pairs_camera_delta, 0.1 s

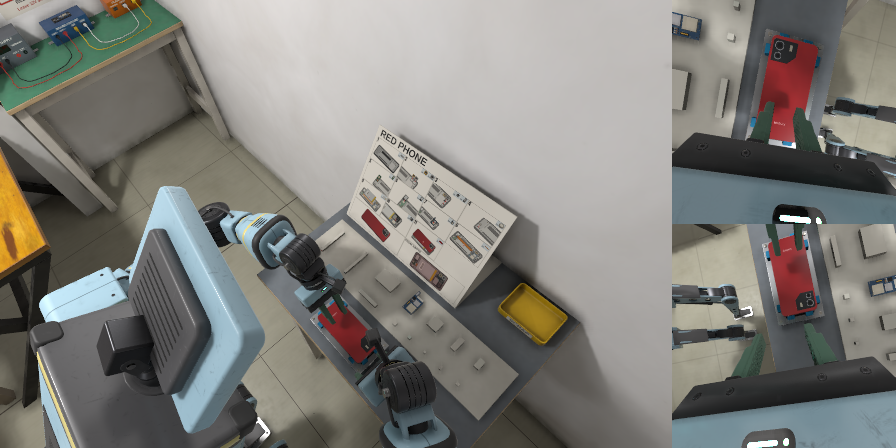R 76 310 880, -22 18 96, 75 -59 29, 55. L 1 224 1014, 39 76 52, -76 59 -29, 28. Base. Camera 1025, -11 -55 -83

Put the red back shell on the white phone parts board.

R: position x=+0 y=+0 z=+0 rotation rx=+0.0 ry=-0.1 rz=+0.1 | L: position x=+23 y=+23 z=-12 rotation rx=-1.8 ry=+1.6 rz=-0.8 grip=+40 | base forward=+0 left=+0 turn_left=+0.0
